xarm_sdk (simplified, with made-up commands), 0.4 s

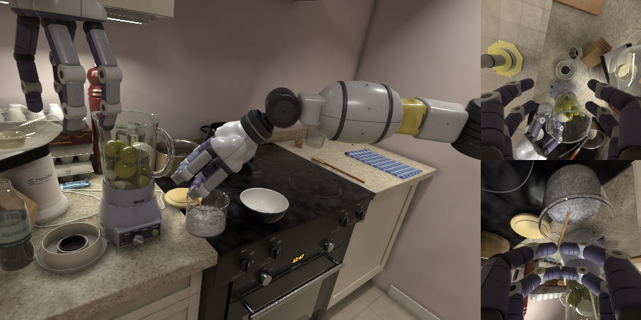R 936 43 116, 41 54 -73, -80 60 0, 4, tips 29 -19 210, 29 10 210, -29 11 211, -29 -12 211. L 877 302 340, 0 0 -100, 94 33 0, 124, tips 29 75 235, 29 -75 235, -29 -75 235, -29 75 235. Camera 278 328 491, 76 -53 -37, -53 -84 13
right.set_servo_cartesian([936.1, 42.8, 115.5, -179.7, 42.9, -126.5])
right.set_gripper_position(16)
right.move_thumb(29.5, -19.2, 210.4)
right.move_index(29.5, 10.1, 210.3)
right.move_middle(-29.5, 11.3, 210.9)
right.move_ring(-29.5, -11.5, 211.1)
left.set_servo_cartesian([876.5, 301.6, 339.9, -180.0, 0.0, 109.6])
left.set_gripper_position(523)
left.move_thumb(29.5, 74.7, 235.0)
left.move_index(29.5, -75.1, 234.6)
left.move_middle(-29.5, -75.1, 234.6)
left.move_ring(-29.5, 75.3, 234.5)

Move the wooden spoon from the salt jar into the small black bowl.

right.set_servo_cartesian([938.5, 44.3, 120.3, -179.8, 42.9, -126.6])
right.set_gripper_position(0)
right.move_thumb(29.5, -13.2, 207.4)
right.move_index(29.5, 6.5, 207.5)
right.move_middle(-29.5, 5.9, 206.1)
right.move_ring(-29.5, -6.3, 207.2)
left.set_servo_cartesian([878.1, 302.3, 316.8, -180.0, 0.0, 109.6])
left.set_gripper_position(497)
left.move_thumb(29.5, 71.7, 235.0)
left.move_index(29.5, -69.1, 234.6)
left.move_middle(-29.5, -69.1, 234.6)
left.move_ring(-29.5, 69.3, 234.5)
